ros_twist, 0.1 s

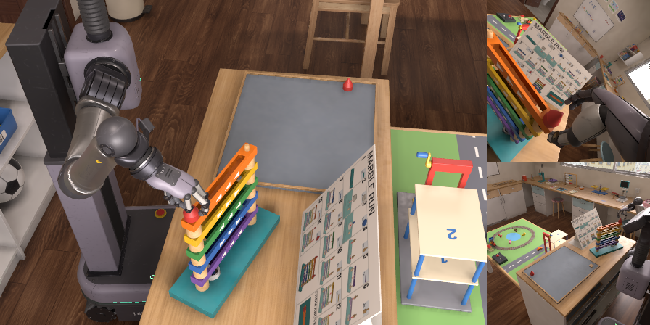R 314 -572 1137, 5 6 -100, 93 -36 3, 54, tips 13 6 105, 20 73 105, 5 73 105, -9 34 56. Base. Camera 447 -1278 1961, -2 70 -71, 100 -1 -3

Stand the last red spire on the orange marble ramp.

twist: {linear: {x: 0.130, y: 0.142, z: 0.071}, angular: {x: -0.07, y: -0.03, z: 0.08}}
gripper: {position: 0.054}
thumb: {thumb_x: 0.000, thumb_y: 0.000, thumb_z: 0.000}
index: {index_x: 0.000, index_y: 0.000, index_z: 0.000}
middle: {middle_x: 0.000, middle_y: 0.000, middle_z: 0.000}
ring: {ring_x: 0.000, ring_y: 0.000, ring_z: 0.000}
cmd_vel: {linear: {x: 0.000, y: 0.000}, angular: {z: 0.00}}
